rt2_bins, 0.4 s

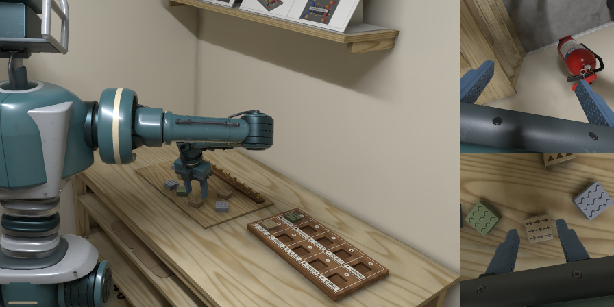R 338 -401 937, 21 -14 -97, -56 -83 0, 51. L 316 156 1373, 0 0 -100, 0 100 0, 110. Base. Camera -1032 -379 1688, 91 -8 -41, -7 -100 5

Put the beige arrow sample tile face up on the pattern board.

0 128 129 114 128 128 128 138 128 128 128 128 128 128 0 128 128 128
